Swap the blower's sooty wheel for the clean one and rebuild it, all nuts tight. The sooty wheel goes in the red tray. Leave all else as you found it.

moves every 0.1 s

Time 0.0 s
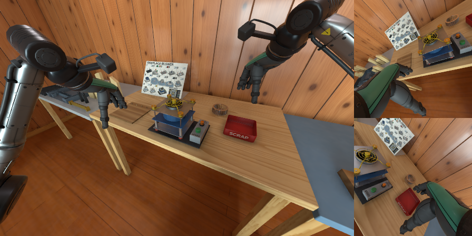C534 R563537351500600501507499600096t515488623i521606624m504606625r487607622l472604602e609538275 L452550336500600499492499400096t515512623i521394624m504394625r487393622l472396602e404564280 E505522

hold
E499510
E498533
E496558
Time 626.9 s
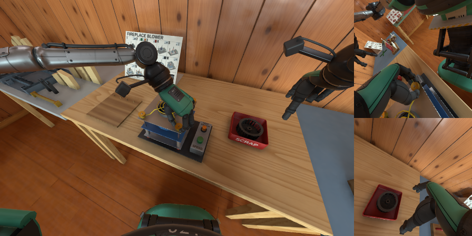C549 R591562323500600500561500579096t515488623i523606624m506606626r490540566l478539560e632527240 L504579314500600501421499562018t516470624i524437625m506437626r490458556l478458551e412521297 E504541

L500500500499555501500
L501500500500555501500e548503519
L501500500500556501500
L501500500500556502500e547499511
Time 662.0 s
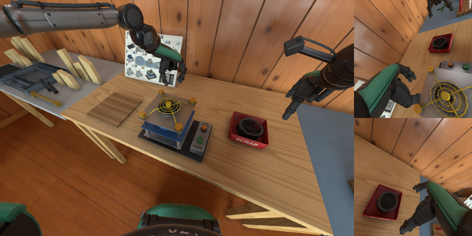C549 R591562323500600500561500579096t515488623i523606624m506606626r490540566l478539560e632527240 L499563357500600500410500456040t516481624i524426626m507425625r490460566l479461559e411509293 E504541

L452499520500482500500e478500484
L451499520500482500500e481500485
L451499520500482500500e484500487
L451499520500482501500e485501487
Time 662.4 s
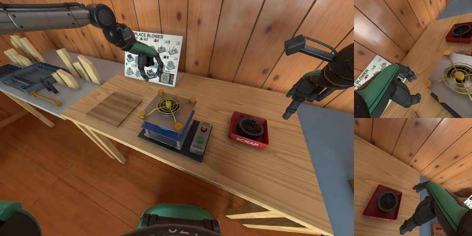C549 R591561323500600500561500579096t515488623i523606624m506606626r490540566l478539560e632527240 L476563366501600500428500431040t516481624i524426626m507425625r490460566l479461559e403509287 E504541

L451500519500482501500e487501488
L453501519500482500500e490502491
L456500519500483500500e493499492
L459501517500484501500
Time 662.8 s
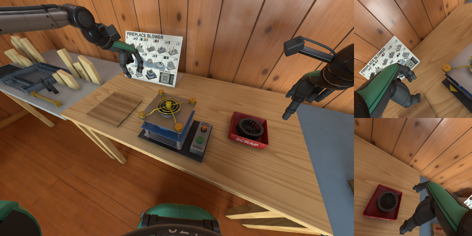C549 R591562323500600500561500579096t515488623i523606624m506606626r490540566l478539560e632527240 L455563374501600499449500414040t516481624i524426626m507425625r490460566l479461559e398510282 E504541

L462500515500486501500
L466500513500488500500
L471500512501489500500
L475500510501490501500
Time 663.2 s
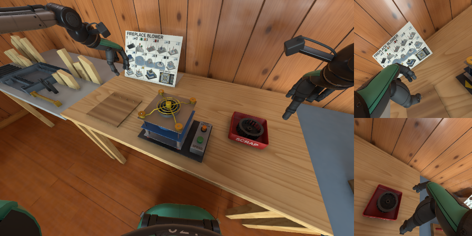C549 R591562323500600500561500579096t515488623i523606624m506606626r490540566l478539560e632527240 L440563380501600500466500406040t516481624i524426626m507425625r490460566l479461559e396511281 E504541

L479500509500492501500
L484500507500494500500
L488500505500496500500
L492500503500497500500
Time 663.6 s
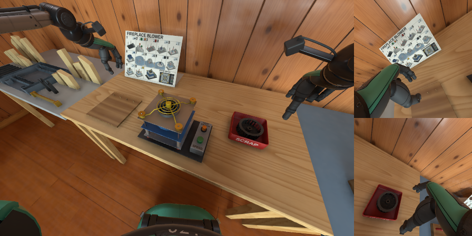C549 R591562323500600500561500579096t515488623i523606624m506606626r490540566l478539560e632527240 L433563384500600500476500403040t516481624i524426626m507425625r490460566l479461559e396511281 E504541

L497500501
hold
hold
hold
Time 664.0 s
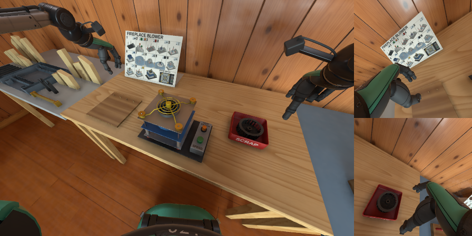C549 R591562323500600500561500579096t515488623i523606624m506606626r490540566l478539560e632527240 L432564384500600500477500403040t516481624i524426626m507425625r490460566l479461559e396511281 E504541

hold
hold
hold
hold
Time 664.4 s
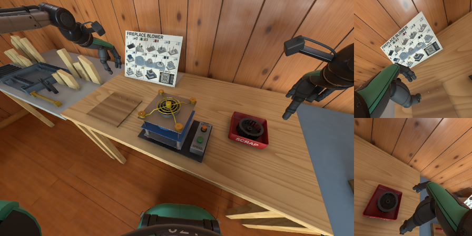C549 R591562323500600500561500579096t515488623i523606624m506606626r490540566l478539560e632527240 L432564384500600500477500403040t516481624i524426626m507425625r490460566l479461559e396511281 E504541

done
